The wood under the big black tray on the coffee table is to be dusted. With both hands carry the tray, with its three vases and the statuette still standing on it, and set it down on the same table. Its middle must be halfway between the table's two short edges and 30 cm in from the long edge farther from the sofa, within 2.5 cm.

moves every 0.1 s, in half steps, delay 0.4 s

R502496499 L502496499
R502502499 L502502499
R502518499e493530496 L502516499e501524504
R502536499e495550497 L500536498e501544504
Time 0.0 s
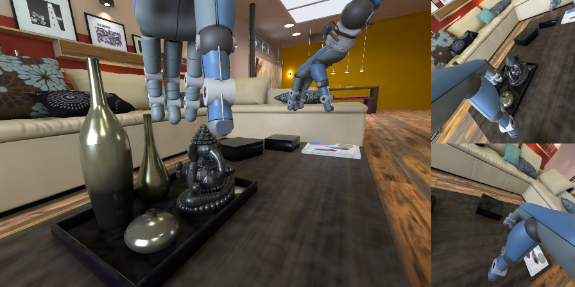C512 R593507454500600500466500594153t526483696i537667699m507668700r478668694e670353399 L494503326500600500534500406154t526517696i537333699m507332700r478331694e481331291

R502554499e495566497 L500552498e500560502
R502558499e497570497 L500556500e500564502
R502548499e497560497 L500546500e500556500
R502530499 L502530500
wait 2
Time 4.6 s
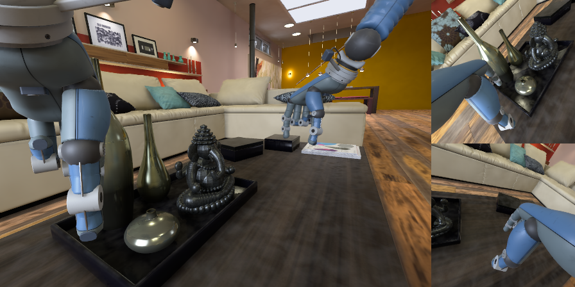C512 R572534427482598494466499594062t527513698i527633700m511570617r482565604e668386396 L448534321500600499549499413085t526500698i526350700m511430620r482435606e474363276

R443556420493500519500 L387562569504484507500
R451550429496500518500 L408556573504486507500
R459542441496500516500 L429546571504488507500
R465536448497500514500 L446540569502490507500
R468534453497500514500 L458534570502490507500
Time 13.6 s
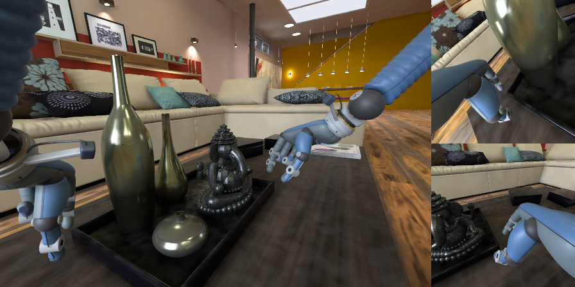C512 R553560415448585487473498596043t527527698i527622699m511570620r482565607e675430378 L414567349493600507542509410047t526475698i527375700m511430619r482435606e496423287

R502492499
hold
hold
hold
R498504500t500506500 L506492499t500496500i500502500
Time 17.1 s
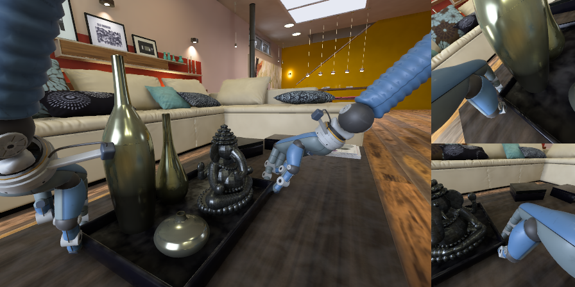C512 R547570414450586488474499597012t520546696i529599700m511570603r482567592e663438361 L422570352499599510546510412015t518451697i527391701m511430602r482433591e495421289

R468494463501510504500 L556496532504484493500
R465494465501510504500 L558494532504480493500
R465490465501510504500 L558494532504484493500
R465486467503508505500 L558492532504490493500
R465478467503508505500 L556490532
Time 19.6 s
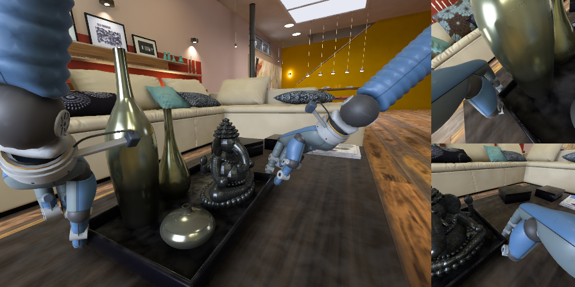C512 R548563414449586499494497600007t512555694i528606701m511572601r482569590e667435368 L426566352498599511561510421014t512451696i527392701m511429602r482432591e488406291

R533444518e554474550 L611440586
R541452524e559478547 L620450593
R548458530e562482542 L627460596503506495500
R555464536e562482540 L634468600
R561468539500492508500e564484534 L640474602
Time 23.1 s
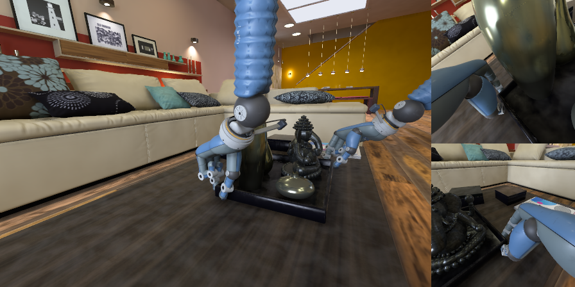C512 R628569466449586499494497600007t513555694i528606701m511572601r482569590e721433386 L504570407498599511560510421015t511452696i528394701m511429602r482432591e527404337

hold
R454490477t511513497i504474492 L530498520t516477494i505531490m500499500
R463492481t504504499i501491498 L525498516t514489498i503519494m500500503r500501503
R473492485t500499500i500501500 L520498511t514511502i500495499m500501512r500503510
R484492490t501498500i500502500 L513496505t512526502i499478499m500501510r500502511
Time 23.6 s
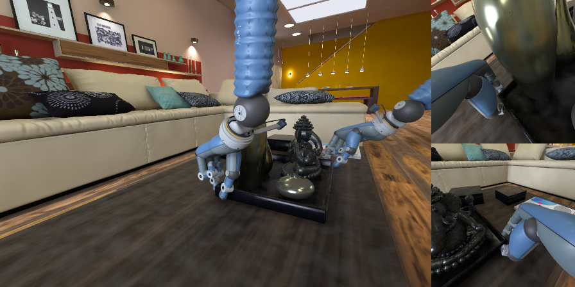C512 R628569466449586499494497600007t513555694i528605701m511572601r482569590e721433386 L504570407498599511560510421015t511452696i528394701m511429602r482432591e528404338

R495492497t501496501i500502500 L506494501t513528502i499474499m499500513r500501509
R508490502t501495501i499503500 L496494491t517529502m499500508r500501507
R517486506t508482503i499510499m500498508r500497507 L485492484t520523501i499493500m500500507r500501505
R528482511t514469504i499518498m500499509r500498508 L475486484t517516500
R537470515t513467503i499521498m499501511r500498508 L467474482t513509500i500501500m500500501
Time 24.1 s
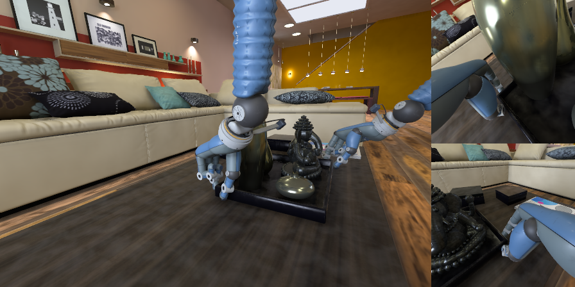C512 R628569466448585498492497600010t511554694i527608701m511572601r482569590e722435385 L503570408499599512559510420031t511462696i527382700m511430612r482434601e526405337

R541456516t507481501i500513499m499500510r500499509 L461458480t507503500i500501500
R539434518t502494500i500505500m499499508r500498508 L460436480t497494501
R535414517m500499506r500499506 L461418482t492490501
R532402514 L465406483t492491501
R530400511r500500501 L470402487t495494500
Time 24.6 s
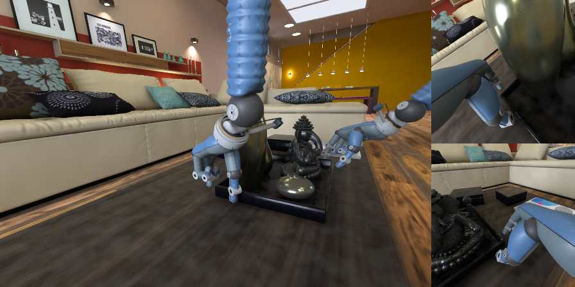C512 R631567468447585498491497600052t525521698i526629699m511571612r482566598e727434386 L500568405500599513559510420066t535491697i526369700m511430620r482435606e522402335

R525412506r500500501 L476414488
R519428505 L483430492t499499500
R512452503 L489454493
L495474497
hold
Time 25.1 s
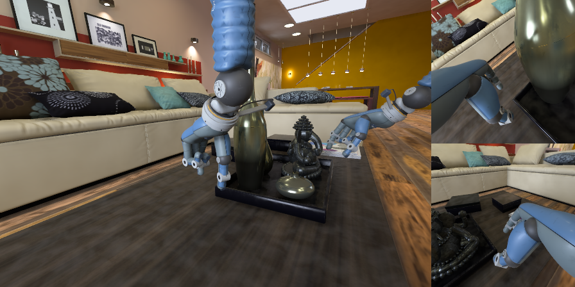C512 R638552471446584499492496600055t526520698i526631700m511570619r482565606e738417395 L494553402499599513559511420056t527481698i526370700m511430620r482435606e514385335

hold
hold
hold
hold
hold
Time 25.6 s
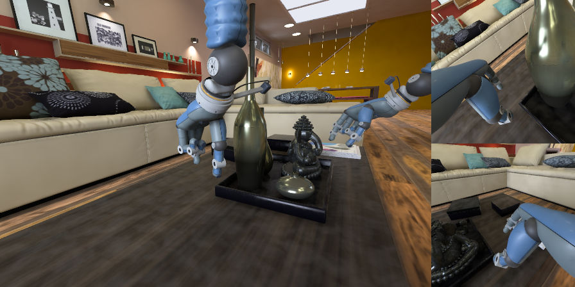C512 R640545471446584498491497600055t526520698i526631700m511570619r482565606e740411398 L492546401500599513559510420055t527481698i526370700m511430620r482435606e512380335

R498494500 L500494500
L500492498
hold
hold
hold
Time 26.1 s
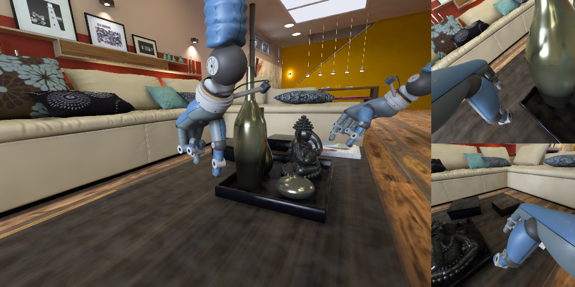C512 R640545471446584498491497600055t526520698i526631700m511570619r482565606e741411398 L492546401500599512559510420055t527481698i526370700m511430620r482435606e512380335

hold
L500496500
hold
hold
hold
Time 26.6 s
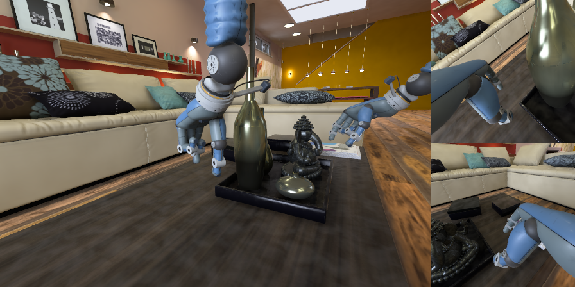C512 R640545471446584498491497600055t526520698i526631700m511570619r482565606e740411398 L492546401500599512559510420055t527481698i526370700m511430620r482435606e512379335

hold
hold
hold
hold
hold
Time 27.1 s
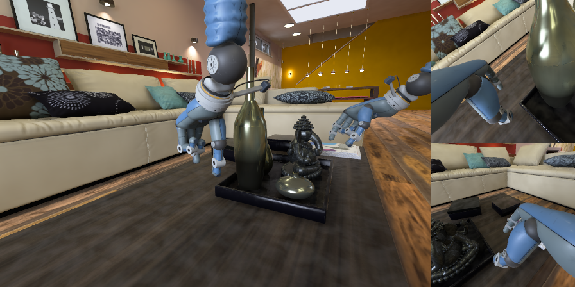C512 R640545471446584498491497600055t526520698i526631700m511570619r482565606e740411398 L492546401500599512559510420055t527481698i526370700m511430620r482435606e512379335

hold
hold
hold
hold
hold
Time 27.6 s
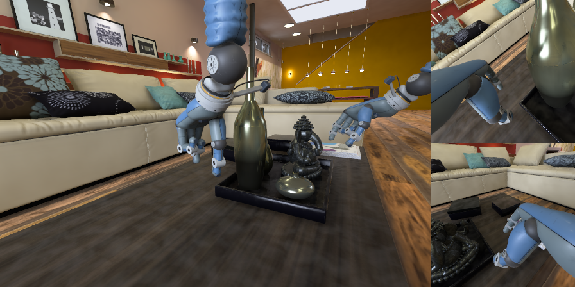C512 R640545471446584498491497600055t526520698i526631700m511570619r482565606e740411398 L492546401500599512559510420055t527481698i526370700m511430620r482435606e512379335

hold
hold
hold
hold
hold
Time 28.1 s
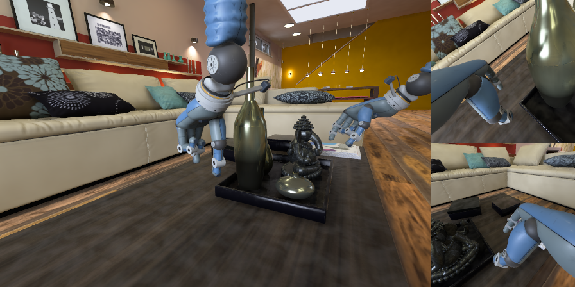C512 R640545471446584498491497600055t526520698i526631700m511570619r482565606e740411398 L492546401500599512559510420055t527481698i526370700m511430620r482435606e512379335

done
